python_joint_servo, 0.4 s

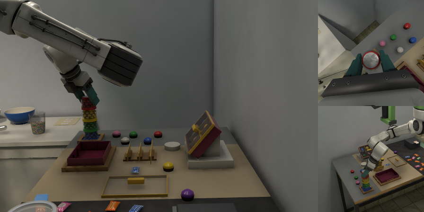R joints 8 63 -100 137 -148 91 68, 500 341 151, 30 46 -83, 84 -54 0, 51. Torso joints 546. Base. Camera 763 -892 403, -1 97 -22, 100 0 -3
arm.servo_j([0.131, 1.098, -1.750, 2.396, -2.577, 1.596, 1.186])
arm.gripper.move(0.051)
torso.move(0.546)
base.move(0.000, 0.000, 0.000)

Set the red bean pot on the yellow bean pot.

arm.servo_j([0.130, 1.093, -1.754, 2.393, -2.585, 1.600, 1.194])
arm.gripper.move(0.066)
